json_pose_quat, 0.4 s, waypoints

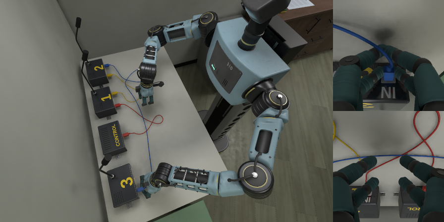R 460 -104 121, 15 0 -99, 0 100 0, 31, tips 19 -23 131, 19 23 131, -19 24 131, -19 -23 131. L 590 304 32, 38 -1 -92, 0 100 -1, 0, tips 19 -1 128, 19 -8 132, -19 -12 130, -19 13 130. Base. Camera 548 381 903, -20 -43 -88, -93 36 3
{"right": {"position": [0.460, -0.104, 0.121], "rotation": [0.074, -0.001, 0.997, 0.000], "gripper": 0.031, "thumb": [0.019, -0.023, 0.131], "index": [0.019, 0.023, 0.131], "middle": [-0.019, 0.024, 0.131], "ring": [-0.019, -0.023, 0.131]}, "left": {"position": [0.590, 0.304, 0.032], "rotation": [0.194, -0.001, 0.981, -0.004], "gripper": 0.000, "thumb": [0.019, -0.001, 0.128], "index": [0.019, -0.008, 0.132], "middle": [-0.019, -0.012, 0.130], "ring": [-0.019, 0.013, 0.130]}, "base": [0.000, 0.000, 0.000]}

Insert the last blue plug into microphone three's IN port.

{"right": {"index": [0.019, 0.024, 0.131], "middle": [-0.019, 0.023, 0.131]}, "left": {"position": [0.590, 0.303, 0.033], "gripper": 0.019, "thumb": [0.018, 0.028, 0.131], "index": [0.019, -0.025, 0.130], "middle": [-0.019, -0.030, 0.131], "ring": [-0.019, 0.030, 0.130]}}
